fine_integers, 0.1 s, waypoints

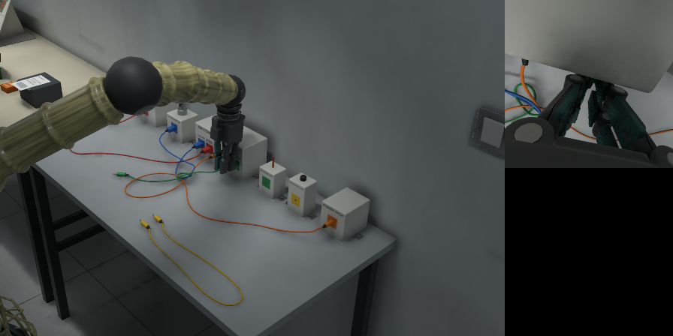R 813 -275 59, -8 -1 -100, 9 -100 0, 11. Base. Camera -80 -1534 1005, 53 67 -53, 79 -61 2
81278,-27525,5923,31289,1365,-1213,1091,0,0,0

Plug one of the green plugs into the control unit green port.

81368,-27519,5874,31366,1375,-948,0,20,0,9
